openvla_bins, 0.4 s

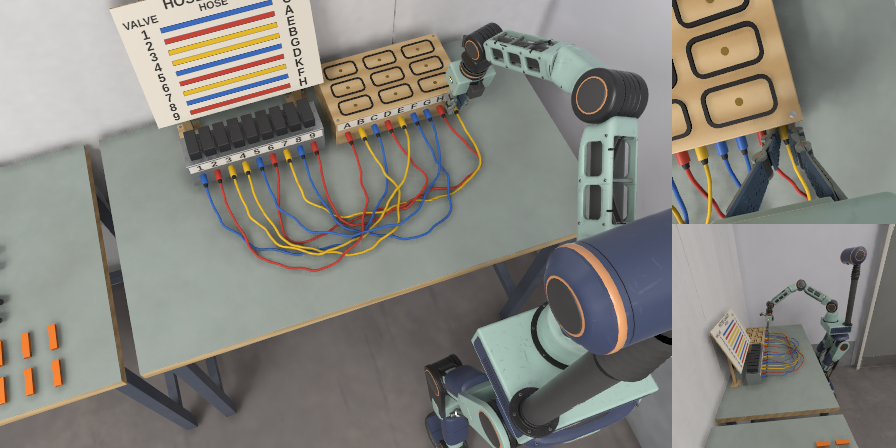R 309 -307 1540, -3 29 96, 95 -29 12, 14. Base. Camera 1295, -3 -45 -89

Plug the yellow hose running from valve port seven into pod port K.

127 125 129 128 128 128 46 128 128 128
